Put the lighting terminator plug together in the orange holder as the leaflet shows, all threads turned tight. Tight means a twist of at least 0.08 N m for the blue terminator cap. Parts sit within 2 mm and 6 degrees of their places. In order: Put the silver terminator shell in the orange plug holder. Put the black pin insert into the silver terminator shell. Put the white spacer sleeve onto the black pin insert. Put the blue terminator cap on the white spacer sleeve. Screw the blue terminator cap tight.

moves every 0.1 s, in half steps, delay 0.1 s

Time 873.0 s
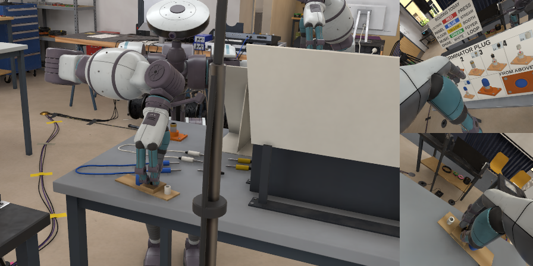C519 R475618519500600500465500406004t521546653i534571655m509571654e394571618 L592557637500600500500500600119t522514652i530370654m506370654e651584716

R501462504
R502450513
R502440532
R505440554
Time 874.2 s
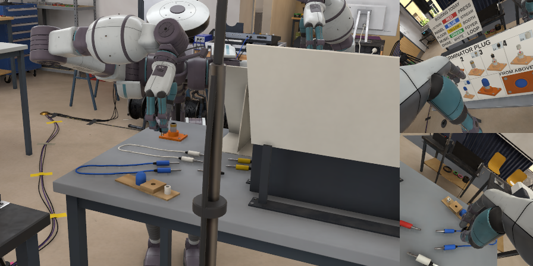C519 R477595558502600501465502406003t521546653i534571655m508569654e381556627 L592557637500600500500500600119t522514652i530370654m506370654e651584716

R509494612507500500500
R509496612507500500500
R509500612509500499500
R509502612t502509498i498494498m500498499e487484513
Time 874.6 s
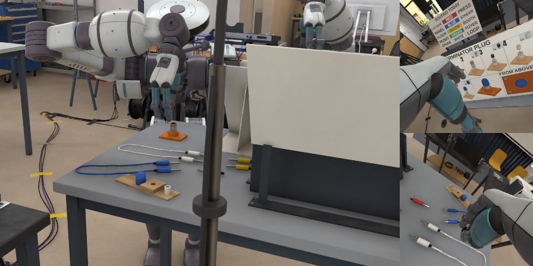C519 R479593580502600504465504406003t521546653i534571655m508569654e376554631 L592557637500600500500500600119t522514652i530370654m506370654e651584716

R508508613508500497500
R508512613
R509518607509500499500
R508524598e503494501
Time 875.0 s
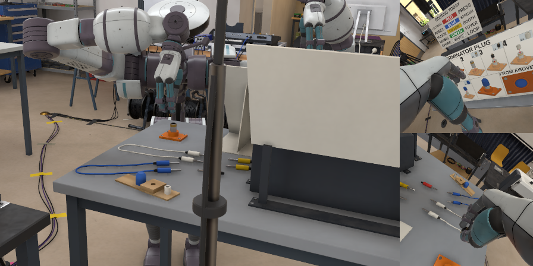C519 R480595602503600506466507406003t521547653i534571655m508570654e373552633 L592557637500600500500500600119t522514652i530370654m506370654e651584716

R508530584507500500500e504496499
R505536569506500498500e504500499
R504538550506500498500e503512493
R503536529506500498500e504516492
